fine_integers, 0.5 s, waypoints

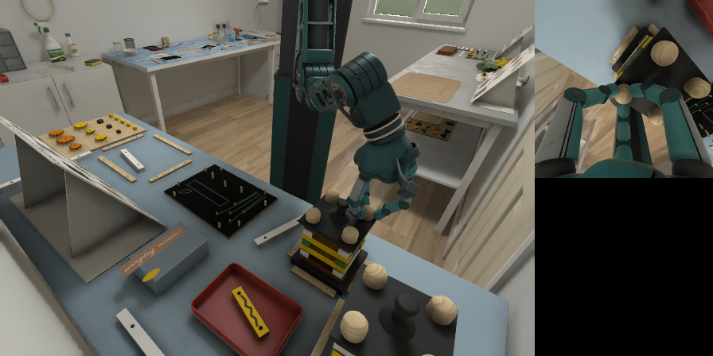R 468 186 148, -1 0 -100, -29 -96 0, 19, tips 0 -18 151, 15 9 150, -16 9 151. Base. Camera 900 75 501, -80 -16 -58, -23 97 3
46810,18567,14799,31072,-4610,-84,1921,0,-1776,15083,1494,863,14995,-1619,935,15075,0,0,0

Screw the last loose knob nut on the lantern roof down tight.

46825,18571,14785,31046,-4761,-65,2767,0,-2276,15047,1847,1051,15060,-1983,1187,15057,18,-5,3
